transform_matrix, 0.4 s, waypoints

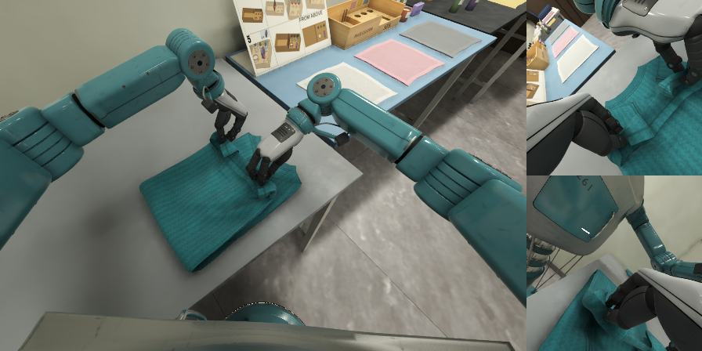R 437 21 72, -25 30 -92, -59 71 39, 1, tips 14 37 125, 22 52 126, 3 52 125. L 558 121 72, -22 27 -94, -60 72 34, 1, tips 15 -35 124, 21 -50 125, 6 -51 126. Base. Head 3 56. Camera 162 4 493, 56 3 -83, 5 -100 0
right matrix: -0.770 -0.588 -0.247 0.437 -0.638 0.709 0.300 0.021 -0.001 0.388 -0.921 0.072; gripper: 0.001; thumb: 0.014 0.037 0.125; index: 0.022 0.052 0.126; middle: 0.003 0.052 0.125
left matrix: -0.771 -0.599 -0.217 0.558 -0.637 0.723 0.266 0.121 -0.002 0.344 -0.939 0.072; gripper: 0.001; thumb: 0.015 -0.035 0.124; index: 0.021 -0.050 0.125; middle: 0.006 -0.051 0.126
base: 0.000 0.000 0.000
head: 0.055 0.978

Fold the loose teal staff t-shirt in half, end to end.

right matrix: -0.770 -0.585 -0.255 0.438 -0.638 0.707 0.307 0.019 0.001 0.399 -0.917 0.068; gripper: 0.000; thumb: 0.020 0.073 0.106; index: 0.018 0.028 0.113; middle: 0.005 0.040 0.119
left matrix: -0.771 -0.596 -0.224 0.559 -0.637 0.724 0.265 0.119 0.004 0.347 -0.938 0.068; gripper: 0.000; thumb: 0.020 -0.072 0.106; index: 0.019 -0.027 0.113; middle: 0.005 -0.038 0.118
head: 0.057 0.977
